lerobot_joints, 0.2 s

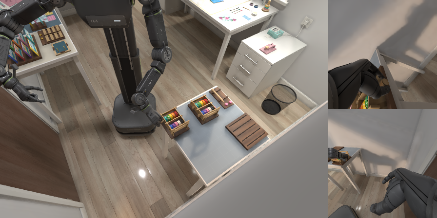R joints 7 69 -19 90 112 -61 -13, 425 -352 252, -35 53 -77, 92 35 -18, 39, tips 12 4 104, 12 74 105, 5 37 62, -8 34 56, -18 33 50. L joints 18 17 -43 70 -26 -76 71, 500 244 42, -6 38 -92, -86 -49 -14, 7, tips 12 -25 104, 13 -51 105, 6 -37 53, -8 -34 48, -17 -32 46. Torso joints 919. Base. Camera 997 252 986, -54 3 -84, 4 100 1
{"right_j1.pos": 7.2, "right_j2.pos": 69.1, "right_j3.pos": -19.4, "right_j4.pos": 89.7, "right_j5.pos": 111.8, "right_j6.pos": -61.4, "right_j7.pos": -13.1, "right_grip.pos": 48, "right_thumb_x.pos": 12.3, "right_thumb_y.pos": 4.1, "right_thumb_z.pos": 104.4, "right_index_x.pos": 12.0, "right_index_y.pos": 74.4, "right_index_z.pos": 105.2, "right_middle_x.pos": 5.4, "right_middle_y.pos": 36.6, "right_middle_z.pos": 62.4, "right_ring_x.pos": -8.4, "right_ring_y.pos": 33.6, "right_ring_z.pos": 55.6, "right_little_x.pos": -17.6, "right_little_y.pos": 33.3, "right_little_z.pos": 49.9, "left_j1.pos": 18.0, "left_j2.pos": 16.6, "left_j3.pos": -43.2, "left_j4.pos": 70.2, "left_j5.pos": -25.9, "left_j6.pos": -75.6, "left_j7.pos": 70.9, "left_grip.pos": 8, "left_thumb_x.pos": 12.4, "left_thumb_y.pos": -24.9, "left_thumb_z.pos": 103.7, "left_index_x.pos": 13.0, "left_index_y.pos": -51.3, "left_index_z.pos": 104.8, "left_middle_x.pos": 5.6, "left_middle_y.pos": -37.2, "left_middle_z.pos": 53.0, "left_ring_x.pos": -7.9, "left_ring_y.pos": -33.7, "left_ring_z.pos": 48.4, "left_little_x.pos": -17.2, "left_little_y.pos": -32.0, "left_little_z.pos": 45.5, "t1.pos": 919.2, "forward.pos": 0.0, "left.pos": 0.0, "turn_left.pos": 0.0}

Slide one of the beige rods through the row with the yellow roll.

{"right_j1.pos": 7.3, "right_j2.pos": 69.1, "right_j3.pos": -19.4, "right_j4.pos": 89.6, "right_j5.pos": 111.7, "right_j6.pos": -61.5, "right_j7.pos": -13.1, "right_grip.pos": 49, "right_thumb_x.pos": 12.3, "right_thumb_y.pos": 4.2, "right_thumb_z.pos": 104.4, "right_index_x.pos": 12.0, "right_index_y.pos": 74.5, "right_index_z.pos": 105.2, "right_middle_x.pos": 5.5, "right_middle_y.pos": 36.6, "right_middle_z.pos": 62.5, "right_ring_x.pos": -8.4, "right_ring_y.pos": 33.7, "right_ring_z.pos": 54.9, "right_little_x.pos": -17.4, "right_little_y.pos": 33.3, "right_little_z.pos": 50.1, "left_j1.pos": 15.8, "left_j2.pos": 19.6, "left_j3.pos": -42.5, "left_j4.pos": 73.1, "left_j5.pos": -25.6, "left_j6.pos": -75.5, "left_j7.pos": 70.5, "left_grip.pos": 0, "left_thumb_x.pos": 14.0, "left_thumb_y.pos": -40.4, "left_thumb_z.pos": 98.7, "left_index_x.pos": 15.2, "left_index_y.pos": -36.4, "left_index_z.pos": 99.4, "left_middle_x.pos": 5.5, "left_middle_y.pos": -37.2, "left_middle_z.pos": 52.9, "left_ring_x.pos": -8.0, "left_ring_y.pos": -33.8, "left_ring_z.pos": 47.9, "left_little_x.pos": -17.1, "left_little_y.pos": -32.9, "left_little_z.pos": 45.8, "t1.pos": 919.2, "forward.pos": 0.1, "left.pos": 0.3, "turn_left.pos": 0.0}
